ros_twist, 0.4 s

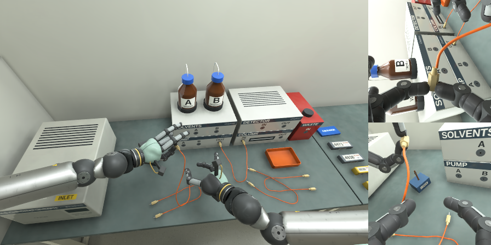R 433 -75 194, 77 49 -42, 45 -87 -18, 37, tips 0 -28 145, 23 103 129, 0 26 146, -23 103 129. L 507 -15 251, 46 -82 -33, -17 29 -94, 5, tips 0 15 129, 23 -78 145, 0 -7 130, -23 -78 145. Base. Camera 132 -7 799, 66 -6 -75, -10 -100 0

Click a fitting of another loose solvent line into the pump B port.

right_twist: {linear: {x: 0.030, y: 0.103, z: -0.013}, angular: {x: 0.14, y: 0.07, z: 0.09}}
right_gripper: {position: 0.036}
right_thumb: {thumb_x: 0.000, thumb_y: 0.000, thumb_z: 0.000}
right_index: {index_x: 0.000, index_y: 0.000, index_z: 0.000}
right_middle: {middle_x: 0.000, middle_y: 0.000, middle_z: 0.000}
right_ring: {ring_x: 0.000, ring_y: 0.000, ring_z: 0.000}
left_twist: {linear: {x: -0.042, y: 0.015, z: -0.176}, angular: {x: -0.14, y: -0.08, z: 0.00}}
left_gripper: {position: 0.000}
left_thumb: {thumb_x: 0.000, thumb_y: 0.000, thumb_z: 0.000}
left_index: {index_x: 0.000, index_y: 0.000, index_z: 0.000}
left_middle: {middle_x: 0.000, middle_y: 0.000, middle_z: 0.000}
left_ring: {ring_x: 0.000, ring_y: 0.000, ring_z: 0.000}
cmd_vel: {linear: {x: 0.000, y: 0.000}, angular: {z: 0.000}}
